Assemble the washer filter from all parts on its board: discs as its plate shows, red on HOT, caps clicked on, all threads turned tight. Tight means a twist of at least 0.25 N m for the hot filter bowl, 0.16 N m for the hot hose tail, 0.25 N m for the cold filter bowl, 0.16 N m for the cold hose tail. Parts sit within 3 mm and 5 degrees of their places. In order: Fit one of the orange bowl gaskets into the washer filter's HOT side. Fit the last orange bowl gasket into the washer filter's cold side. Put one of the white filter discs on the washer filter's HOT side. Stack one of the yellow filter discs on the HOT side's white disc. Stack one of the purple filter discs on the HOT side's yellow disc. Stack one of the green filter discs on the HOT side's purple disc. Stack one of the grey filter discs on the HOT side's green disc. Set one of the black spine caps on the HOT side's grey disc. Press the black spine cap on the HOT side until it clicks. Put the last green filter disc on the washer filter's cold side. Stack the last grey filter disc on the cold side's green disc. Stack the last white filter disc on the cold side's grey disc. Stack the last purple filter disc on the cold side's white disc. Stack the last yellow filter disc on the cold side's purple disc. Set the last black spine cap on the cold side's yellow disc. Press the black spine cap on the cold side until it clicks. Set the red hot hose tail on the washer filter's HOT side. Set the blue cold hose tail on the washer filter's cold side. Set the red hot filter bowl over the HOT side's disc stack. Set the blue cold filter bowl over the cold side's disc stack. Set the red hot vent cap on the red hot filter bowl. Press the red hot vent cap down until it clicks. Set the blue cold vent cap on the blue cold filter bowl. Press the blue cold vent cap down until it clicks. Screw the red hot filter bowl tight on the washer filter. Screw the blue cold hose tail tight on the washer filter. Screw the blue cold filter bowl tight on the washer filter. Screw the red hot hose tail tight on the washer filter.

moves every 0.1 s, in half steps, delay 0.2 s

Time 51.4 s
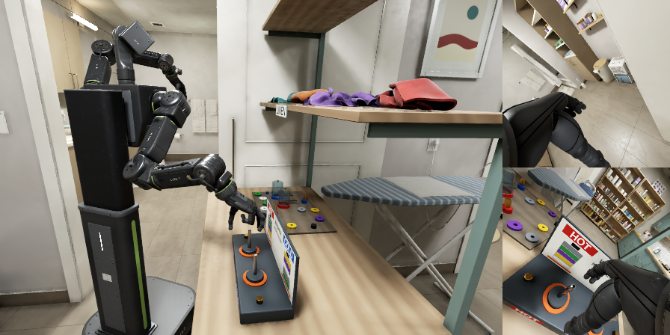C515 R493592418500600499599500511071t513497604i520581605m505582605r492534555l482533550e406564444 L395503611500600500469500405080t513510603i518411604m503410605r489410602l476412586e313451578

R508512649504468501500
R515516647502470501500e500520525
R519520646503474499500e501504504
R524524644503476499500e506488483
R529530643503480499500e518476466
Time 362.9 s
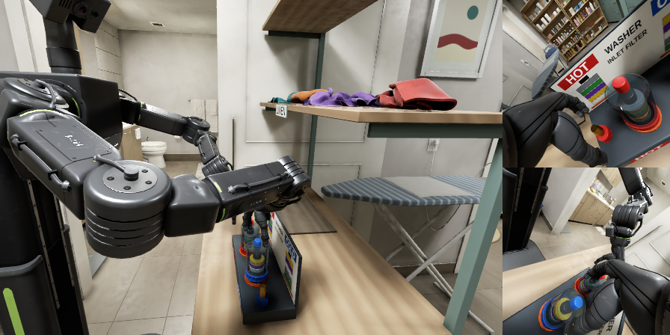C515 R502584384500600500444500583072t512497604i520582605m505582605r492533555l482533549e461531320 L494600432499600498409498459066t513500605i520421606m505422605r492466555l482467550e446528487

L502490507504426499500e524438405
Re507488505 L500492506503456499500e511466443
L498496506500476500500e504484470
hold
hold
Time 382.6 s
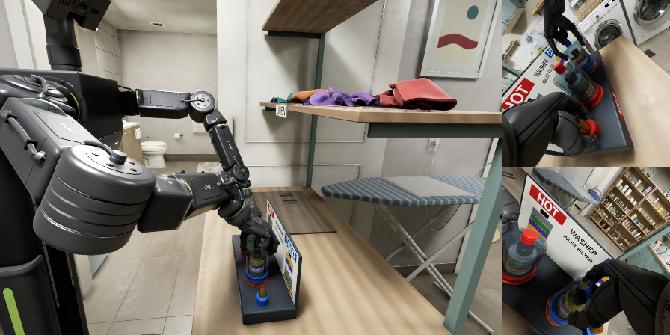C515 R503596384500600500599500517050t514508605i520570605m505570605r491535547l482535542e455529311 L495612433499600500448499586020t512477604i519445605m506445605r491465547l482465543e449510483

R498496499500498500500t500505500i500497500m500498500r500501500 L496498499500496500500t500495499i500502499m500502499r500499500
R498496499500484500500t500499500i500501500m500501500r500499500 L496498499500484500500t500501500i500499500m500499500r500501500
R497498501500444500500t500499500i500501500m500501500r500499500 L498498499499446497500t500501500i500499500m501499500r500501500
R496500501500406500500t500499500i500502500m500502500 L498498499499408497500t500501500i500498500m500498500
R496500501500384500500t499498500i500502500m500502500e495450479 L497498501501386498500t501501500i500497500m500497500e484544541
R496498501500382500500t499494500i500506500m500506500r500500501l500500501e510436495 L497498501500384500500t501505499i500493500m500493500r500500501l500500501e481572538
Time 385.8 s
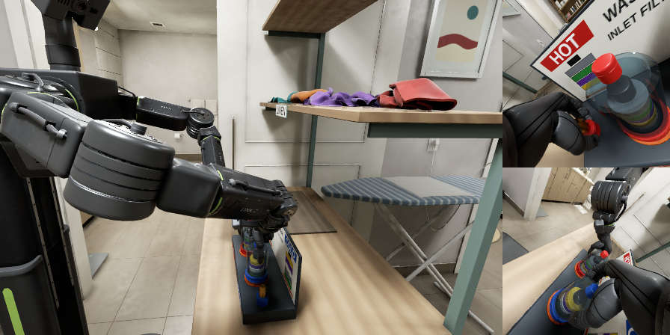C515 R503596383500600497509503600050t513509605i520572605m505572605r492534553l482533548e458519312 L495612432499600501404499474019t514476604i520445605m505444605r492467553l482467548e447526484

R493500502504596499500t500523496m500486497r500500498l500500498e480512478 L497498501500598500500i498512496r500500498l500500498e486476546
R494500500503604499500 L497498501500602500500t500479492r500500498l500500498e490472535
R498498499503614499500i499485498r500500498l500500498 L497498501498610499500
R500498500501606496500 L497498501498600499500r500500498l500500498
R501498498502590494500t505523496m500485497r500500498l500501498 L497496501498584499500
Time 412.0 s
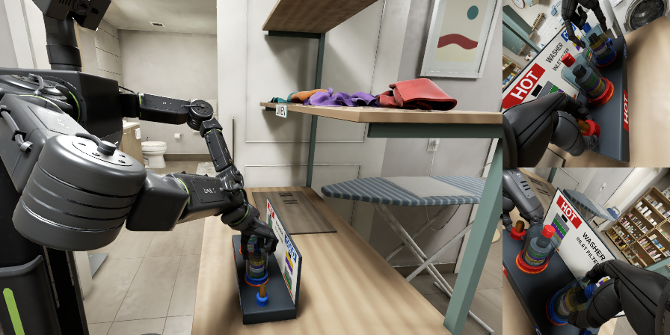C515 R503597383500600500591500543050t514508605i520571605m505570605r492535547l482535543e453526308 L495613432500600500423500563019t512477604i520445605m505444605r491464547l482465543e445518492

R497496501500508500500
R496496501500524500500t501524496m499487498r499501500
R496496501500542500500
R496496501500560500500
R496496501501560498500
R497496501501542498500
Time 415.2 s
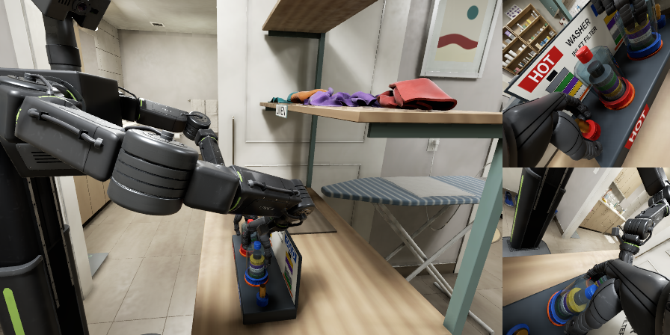C515 R503596383500600501439499579068t513499605i520580605m505580605r491534556l482533550e465525325 L495612432500600500402500519041t513487604i520434605m505433606r492466555l481466549e442529495

hold
R497500501 L499500502
R497500501
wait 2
Rt500501500i500499500m500498500 Lt500498500i500502500m500502500l501501501
Rt500507500i500493500m500493500 Lt500493500i500508500m500508500
Rt500511500i500489500m500488500 Lt500488500i500513500m500513500
R497498501498504499500t500511500i500489500m500488500 Lt500489500m500512500
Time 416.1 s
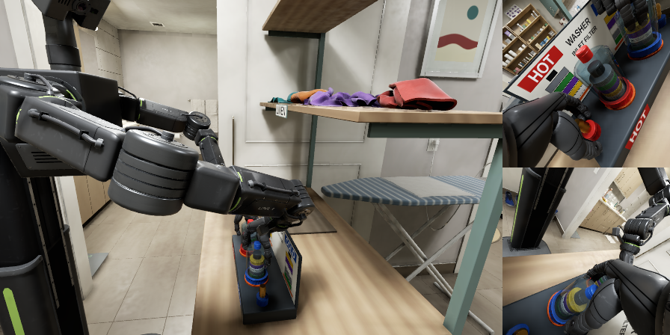C515 R503597384500600500439500579065t513500605i520578605m505578605r491534556l482533550e465526325 L495613432500600500402500520036t513486604i520437606m505436606r492466555l482467550e442530495

R497498501498532499500t500510500i500494500m500495500e492490480 Lt500494500m500506499
R498498499498564499500t500504500i500499500 Lt500497499i499503499
R498500499500600500500t501516499i499494500m500493499r500500498l500500498 Lt501486495i498508497m500507496r500500498l500500498
R498498499501620498500t502526496i499488499m500487497e458474426 L497498501500504500500t502476491i498513495m500512494
R498498499503614499500t502528495i498486499m499485497r500500497l501500498 L497498501500522500500t502474490i498514495m500513494r500500498l501500498
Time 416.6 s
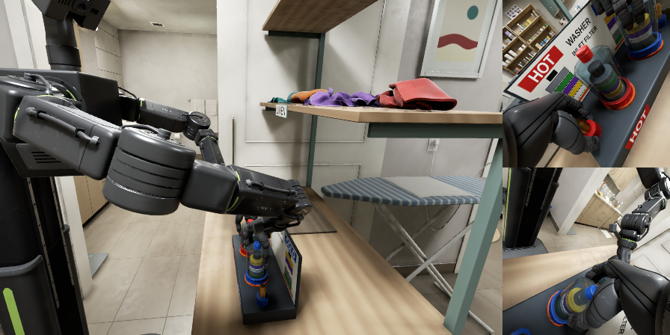C515 R503597384500600499455501589052t513507605i520571606m505572606r491534556l482533550e462524319 L495613432500600500402500520022t513479605i520445606m505444606r492466555l482467550e442530495

R497498501503594499500t502528494i498484498m499483496l501501498 L497498501500546500500t502474490i498515495m500514494r500500498l501500498e508468503
R497498501504560499500i498483498r500500498 L497498501500572500500r500500498
Rr500500498l500500498 L496498501500586500500r500500498l500500498
Rt501528494i499484498r500500498l500500498 L496498501500582500500t502474490r500500498l500500498
L497496501498568499500
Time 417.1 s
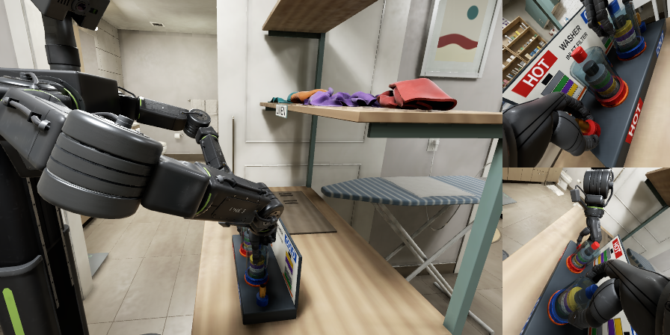C515 R503597384500600500518500598049t514509605i520570605m505571605r492534552l482534547e457519310 L495613432500600501410499544018t513477604i521447605m506445605r492466552l483467547e443523495

Rr500500498l500500498 L497496501498542499500r500500498l500500498
L496496501500522500500
hold
Rr500501498l500501499 Lt496474490m499512495r500499498l500499499
hold
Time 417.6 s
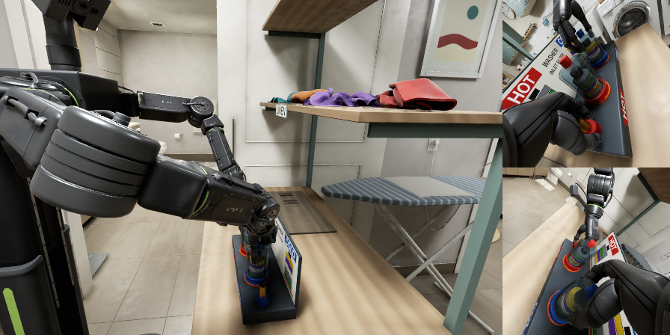C515 R503597384500600500521500598049t514508605i521570605m505570605r492533549l482534544e457519310 L496613433500600500432500573018t518477604i521446606m506446605r492466549l482467544e447515489

hold
R498498499498528499500e507478505 L496498499t497486496i498508498m500506498
R498498499498556499500e506468502 Lt501500500i500501500m501500500r500501501l500501501
R496498501500576500500e493486489 L496498499500498500500t500501500i500499500m501499500
R496498501500584500500 Lt500501500i501499500m501498500
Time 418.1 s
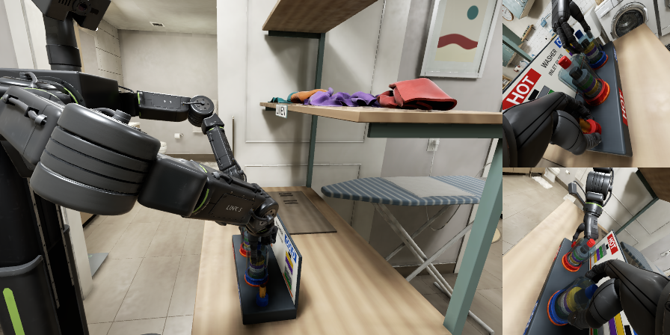C515 R503597384500600499532501595049t514509605i521570605m505571605r492534548l482535543e457516310 L496613433500600500432500573020t518478604i521445606m505446605r492466548l482466544e447514489

R496498501503586499500 Lt499501500i500499500
R498496499501582498500
R500496500501572496500 L496498501
R500496500501550496500 Lm500499499
hold
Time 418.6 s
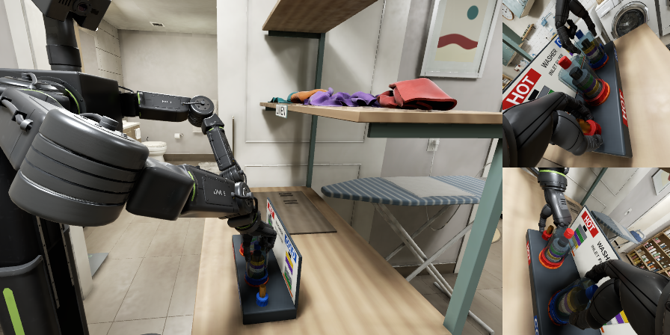C515 R502597384499600500577501564049t512509605i520570605m505571605r492534548l482535543e454521307 L496613432500600500431500573024t518480605i521443606m506444606r492466549l482467544e447515489

R500496500501512498500
hold
Lt500499499m500501500
R498496499 Lt500499500
R498496499498512499500
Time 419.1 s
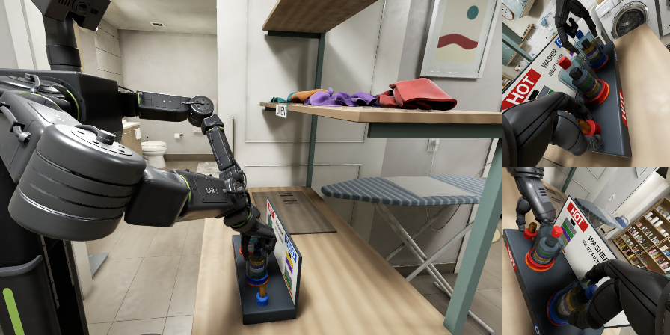C515 R503597384500600500584500554049t513508605i521570605m505570605r492534548l482535543e454523307 L495613432500600500431500573024t517480604i521443606m506443605r492466549l482467544e447515489

R498496499498534499500
R498496499500562500500
R498496499500584500500
R498496499501580498500
R497496501499554497500 Lt500499499m499501500
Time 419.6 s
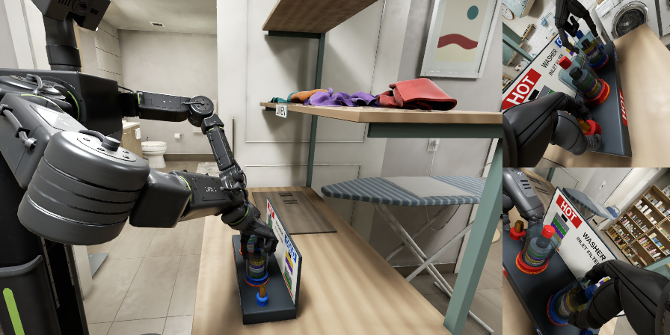C515 R503597384499600500595501531049t514508605i521570605m505570605r492534548l482535543e455526310 L495613432500600500431500573024t517479604i521443606m506443605r492466549l482467544e447515489

hold
hold
R497496497500504500500
Rt506529494i497486498m500484496r500501499l500500499
Lm501500500
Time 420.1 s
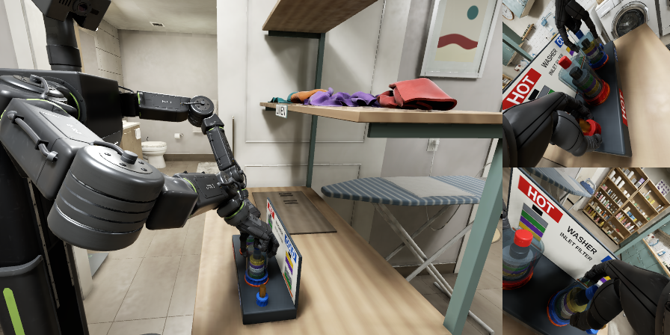C515 R503597384500600500600500508049t510508604i521569605m506571605r492534548l482535543e456530313 L495613433500600500431500573023t518479604i521443606m505443605r492466549l482467544e447515489

Rt505522497i497489499m499488498
R498496499500498500500t501508500i499496500m499496500r500500501l500500501 Lt500499500
R498496499500488500500t499500500i500501500m499500500r500499501l500500501 L496498499500502500500
R498496499500456500500t499499500m500501500
R496498499500420500500t500499500i500502500m500502500e483470469
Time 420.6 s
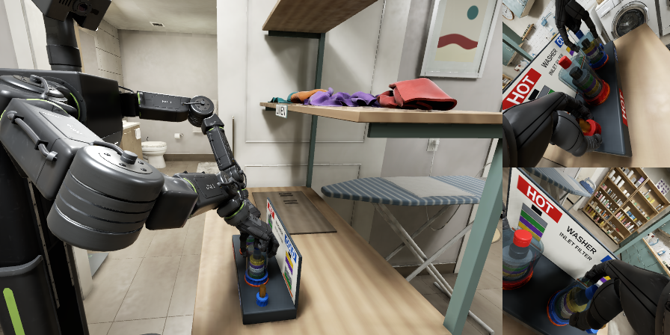C515 R503597384500600500599500510052t511506605i521571606m506572606r492535548l481535543e456529313 L495613432500600500432500573023t518479604i521443606m506443605r492466549l482467544e447515489

R496498499500392500500t499498500i500502500m500502500
R496498499500384500500t499494500i500505500m500505500r500500501l500500501 Lt500499500
R498496499503414499500t501492499i500509499m500510499r500499503l500500502
R499494502503450497500t502494500i499508500l501498504e503474497 Lt500498500
Rt502498500i499503500m499503500r500500505l501499503
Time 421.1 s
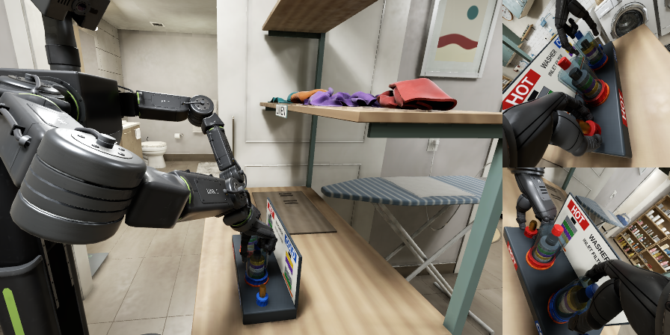C515 R502597383499600499576502564063t510501604i521577605m506577606r492534549l481535544e454522307 L495613432500600500432499573024t518480604i521443606m506443605r492466549l482467544e447514488

Rm499498500r500500504 Lt500497500
Rl500500501
Rr500500502l500500501
Rt500506500i500495500m500496500l500499503 L497498501t500497499
R497500501500498500500t500511500i500490500m500490500
Rt500512500i500488500m500488500 Lm499501500
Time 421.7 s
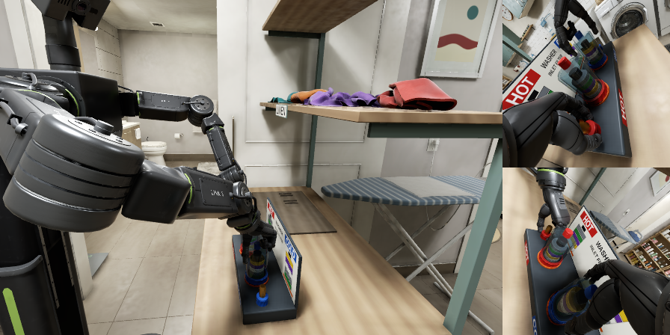C515 R503597384500600500571500571067t512499604i520579605m505579605r492534555l482533549e454521307 L495613432500600500432499573023t518479604i521443606m506443605r492466549l482467544e447514488

R497498501500500500500t500507500i500493500m500492500
R497498501t501507500i499498500m500498500l501500499
R497498501500500500500t501518499i499493500m500494499r500500498l501500498 Lt500497499
Rt502529495i499487499m500488497 Lm501500500
Rr500500497l501500498 Lt500496499
R497498501500510500500t502529494i499484498m500485497l500500498
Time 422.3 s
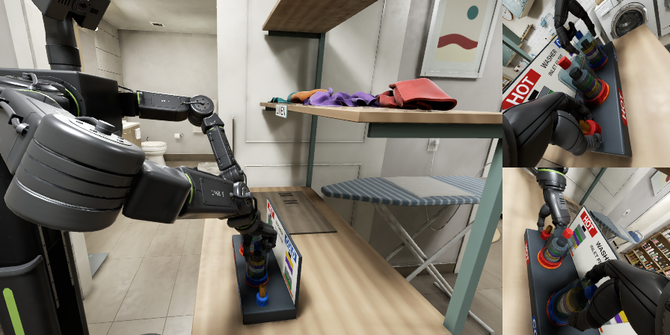C515 R503597384500600500570500571050t512509605i520572606m505571605r492534554l483533549e454521307 L495613432500600500432500573023t518478604i521443606m505443605r492466549l482467544e447514489

R497498501500530500500i498484498r500500498 Lt500496499
R497498501500552500500r500500498l500500498
R497498501500570500500t504529493r500500498
R500498500501568498500 Lt500496498
R501498498501548498500t510529494r500500498l500501498 Lm500501499
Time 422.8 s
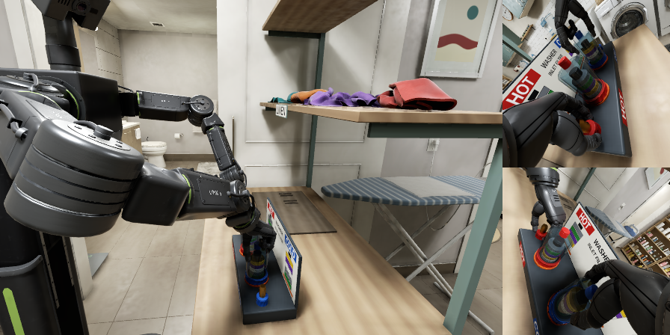C515 R502597384499600500581501559049t508509605i521571605m506571605r492533551l482533546e453524307 L495613432500600500432500573022t518478604i521443606m506443605r492466549l482467544e447514489

Rt513529494
Rt516529494m498484496r500501498 Lt500496499m499502499
Rt518530494l500501499 Lt495500501i499504499m499501500r500500507l501500506
Lt495497500i498507498m500503499r500500506l501500505
Rt514523497i497490499m498488498 Lt497495500i499506499r500500501l500500501
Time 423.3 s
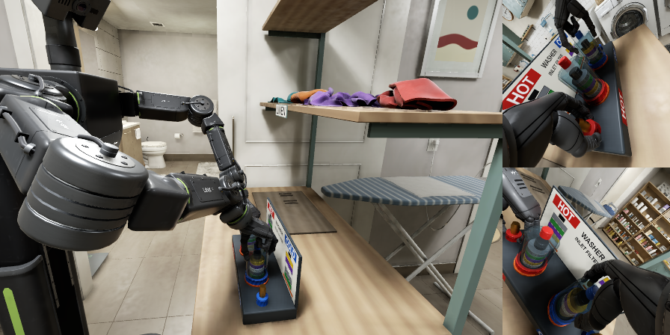C515 R502597384500600500593500538048t504509604i523569605m507571605r492534548l482534544e454527309 L495613433500600500432500573022t518478603i521443606m505443605r492467550l482467545e447514489

Rt505508500i499497500m499496500 L497498501500496500500t501498499i500501500m500501500r500500496l500500497
R499498497498502499500t499500500i500501500m500501500l500499501 L497498501500488500500t502500499i501497500m500499500r500500496
Rt499499500m500501500 L496500499500460500500t502501499i501496500m500498500r500500497l500500498e479552537
Rt499498500i499502500m500502500e505494504 L496500501500434500500t501502500i500496500m500497500
R497498501500500500500t500498500m500502500 L497498503501436498500t501502500i500496500m500496500
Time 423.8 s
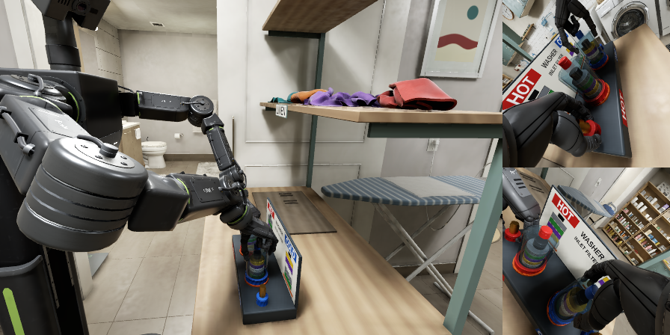C515 R503597384500600500593500537051t504508604i523571605m507573605r492534548l482534544e454527309 L495613432500600500429499571023t517479603i521443606m505443605r492467550l482467546e446516491

Ri499502500 Lt499506501i500492500m500493500r500500501l500500501
Rt509502501i497498500m498498500r500500507l501499506 Lt497506501i499492500m500494500r500500503
Rt509512500i497493500m498493499r499500506l501500504 Lt496505501i499495500m500495500
Rt507500500i498498500m499498500r499500506l500500505 Ll500500501
Rt503505500i499497500m500498500l500500501 Lt497502500r500500502l500500501
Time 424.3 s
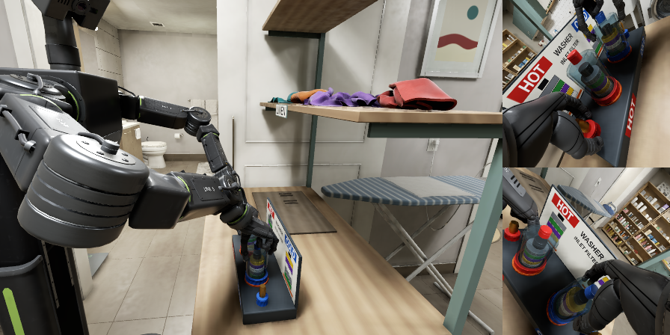C515 R503597384500600500593500537053t508507604i521572605m506573605r492534551l482533547e454526309 L495612432500600501411500546038t516485604i521434606m505436605r492467551l482467546e442525496

Rt503514499i499492500m500494499r500500499l500500499 Lt498493500i500506499m500506500r500500504l501500504
Rt502519498i499491499m500492498 L497498501498498499500t499488500i500512499m500512500
Rt502515499i499492500m500494499r500500498l501500498 Li500513499
Rt502512499r500500498l501500498 L497498501500500500500t500498500i500501500m500501500
Rt502509500i500494500m500496500r500500498 Lt501491497i499502499m500502498r499499498l500500499
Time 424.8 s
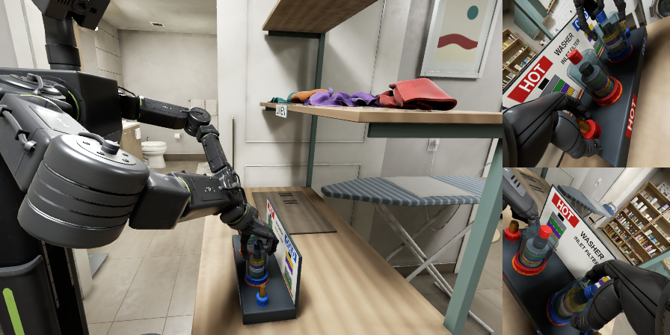C515 R503597384500600500593500538050t509508604i520571605m506571605r492534553l482533548e454526309 L495612432500600500411500546025t513479604i520441605m505442605r492467556l483467550e442526496

Rt501506500i500495500m500497500r500500498l500500498 L497500501500500500500t502480493i499507498m499507496r500500497l500500498
Rt501505500i500496500r500500498l500500498 Lt502474490i498512496m499511495
Rt502504500i499497500m500498500r500501498l500501499 L498498499t502476491i499511497r500500498l501500498
Rt502503500r500501500 L498496499500512500500t502475491i498512497m500512497r500500498l501500498
Rl500500501 L498498499500534500500r500500498
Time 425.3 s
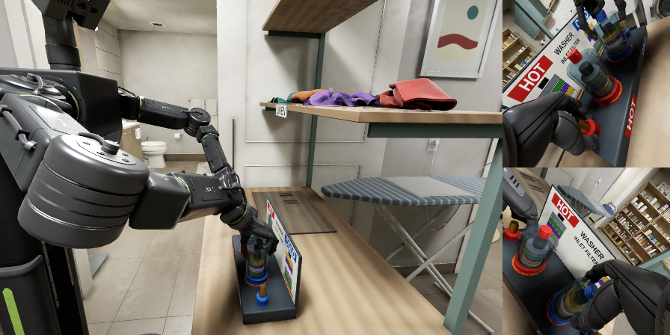C515 R503597384500600500593500537051t509507604i521571606m506572605r492534550l482533546e454526309 L495613432500600500411500545019t513476604i520444604m505444604r492467553l482467548e442526496

Rt501506500m500497500 L498498499500552500500m500511496r500500498l500500498
Rt501508500i500496500 L498498499500560500500t502475490r500500498l500500498
Rr500500499l500501499 L498498499498560499500
Rt501507500 L498496499498554499500t498475490r500500498l500500498
Re503500503 L498496499500540500500e526450437
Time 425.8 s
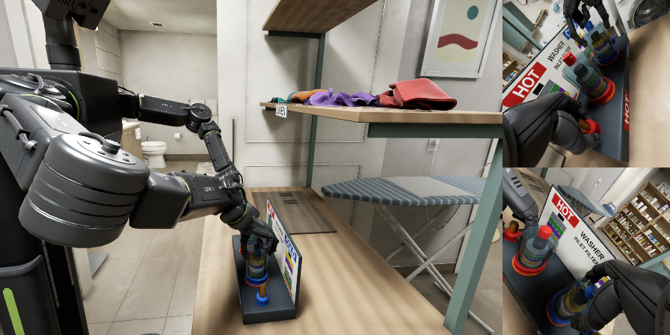C515 R503597384500600500593500537052t508507604i521571606m506572605r492535551l482533546e454526309 L495613433500600500426500567018t516476604i519444605m504445604r492467550l483467545e446517491

Rt501506500 L496496499
Rt502505500i500497500 Lt493476490i500512496m501508497r499499499l500499499
hold
Lt491476490
Rm500498500r500500501l501499501
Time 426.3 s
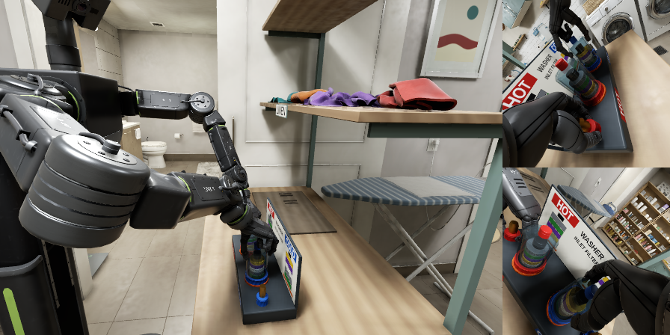C515 R503597384500600500593500537052t508507604i521571606m506572605r492535550l482534545e454526309 L496613433500600500441500581018t519476604i519444605m504446604r492466548l482467544e449511484

Rt502504501 Lt492477491r500499499l500499500
Rt501502500i500499500m500499500 Lt495488497i499506499m500504499
Rt499500500i500501500m500500499r500500499l500501499 Lt501500500i500499500m500500499r500501500l500501500
R497492501t500499500m500501500l500501499 L492492497500500500500t500501500m500499500r500501501l500501500
R497484501t500498500i500502500m500502500 L489482496500498500500t500501500i500498500m500498500
R498466499t500497500i500502500m500503500 L475470493500492500500t500502500i500498500m500498500
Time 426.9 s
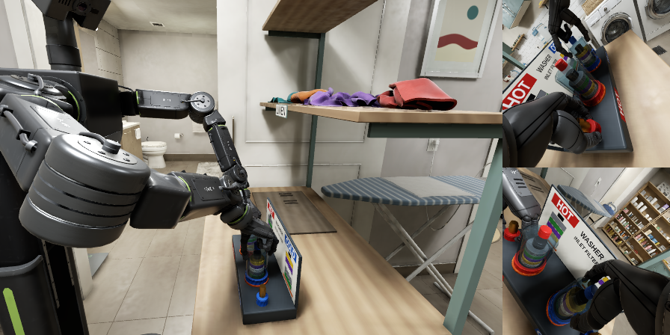C515 R503597384500600500593500537053t508506604i521572606m506572605r492535550l482534546e454526309 L496613433500600500441500581020t519477604i519443605m504445604r492466548l482466543e449511484

R496446501t500497500i500504500m500504500 L458458492500484500500t500503500i500497500m500498500e486482542
R496424501t502495500i500505500m500505500r500500502l500500501 L434448490500476500500t497507500i500495500m501494500r500500503l501500501
R493406502500502500500t503496500i499504500r500500503e498478495 L414434491500472500500t495506500l501501504e462488584
R485398495500506500500t503498500e491458482 L402420496500472500500t495504500m501496500r500501503l500500503e459480583
R469398487500510500500t503499500r500500503l500500501 L401406499498476499500t496502500r500499503l500500503e458464572
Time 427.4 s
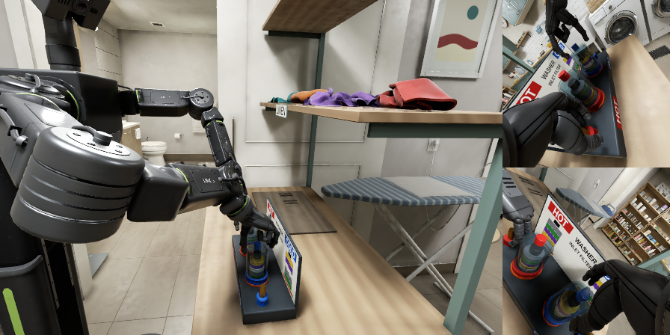C515 R503588383500600500593500537063t509501604i521577606m506577605r492535551l482534546e453522307 L489606431500600501434500575030t518482604i520439605m504439605r492466550l482467544e445508494

R445416470l501498503 L409396507r500499503e457446563
R422440456l500498504 L419386514499494502500i500499500r500499503e452434560
R414462449499500502500r500500501l500499502 L442382522499510502500l500500501e448420554
R417474452499494502500r500500501l500500501 L465382528501524503500l500500501e445408542
R431484461499492502500l500500501 L491406525499534502500l500500501e459414522
